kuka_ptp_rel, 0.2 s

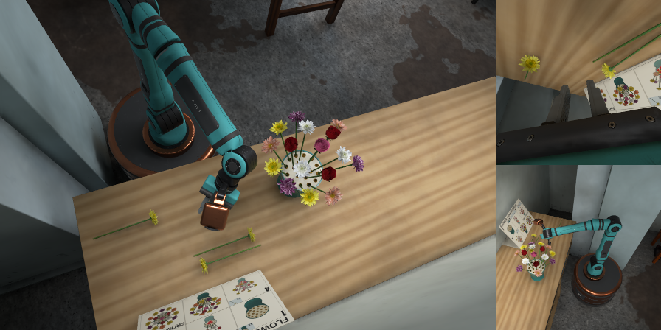R joints -6 -7 113 -42 69 73, 619 -80 949, 21 -60 -77, 82 53 -19, 28. Base. Camera 832 -184 1968, -26 28 -92, 51 85 11

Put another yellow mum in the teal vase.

PTP_REL {A1 0.96, A2 4.86, A3 -5.05, A4 6.87, A5 2.96, A6 9.85}
